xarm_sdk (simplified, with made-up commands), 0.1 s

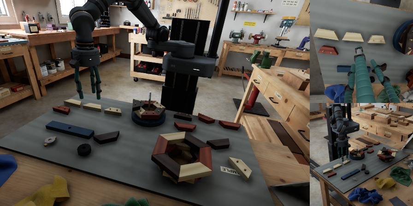R 514 -306 129, -1 0 -100, -81 59 1, 68. Base. Camera 1058 161 459, -85 -26 -47, -33 94 8
arm.set_servo_cartesian([514.3, -306.0, 128.9, 179.6, 0.0, -126.3])
arm.set_gripper_position(450)
base.move(0.0, 0.0, 0.0)

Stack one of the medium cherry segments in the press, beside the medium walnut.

arm.set_servo_cartesian([530.3, -367.6, 102.9, 180.1, 0.0, -135.8])
